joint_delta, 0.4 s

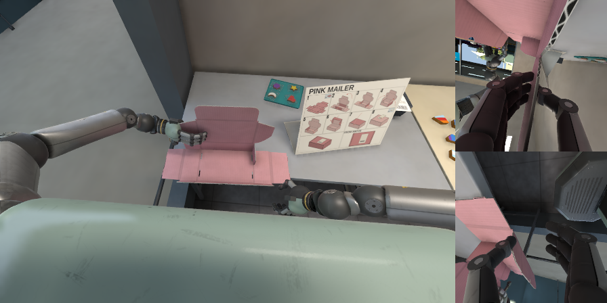R joints 63 73 -123 136 -13 -38 -65, 291 -191 45, 28 34 -90, -96 6 -28, 50, tips 0 -35 145, 23 33 147, 0 33 147, -23 33 146. L joints 50 51 -82 77 -29 57 -52, 500 133 131, -5 -98 -18, 99 -3 -14, 0, tips 0 9 144, 23 -3 144, 0 -6 147, -23 -8 147. Torso joints 798. Base. Head 4 62. Camera 114 3 726, 47 4 -88, 7 -100 0

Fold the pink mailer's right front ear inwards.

R269412535478916408172501t500500500i500501500m500500500r500500500 L496492491484496496500500t500476486i500509496m500515493r500517492 B500500500 E500500
